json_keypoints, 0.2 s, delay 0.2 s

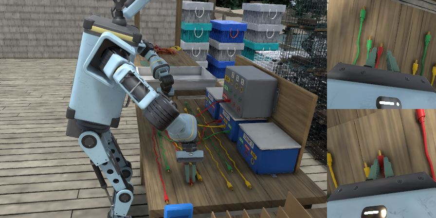R 343 -423 15, -2 -51 -86, -100 2 1, 14. L 344 387 64, 2 50 -87, 100 -2 1, 28. Base. Camera 72 -1358 738, 14 91 -38, 99 -14 3
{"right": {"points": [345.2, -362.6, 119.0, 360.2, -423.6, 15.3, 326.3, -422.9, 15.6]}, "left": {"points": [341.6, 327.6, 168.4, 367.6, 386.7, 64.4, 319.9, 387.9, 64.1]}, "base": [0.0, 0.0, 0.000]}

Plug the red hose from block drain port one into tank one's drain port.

{"right": {"points": [345.2, -363.1, 117.2, 352.8, -423.8, 13.4, 332.8, -423.3, 13.7]}, "left": {"points": [340.0, 329.5, 154.8, 366.2, 388.4, 50.8, 318.5, 389.7, 50.5]}}
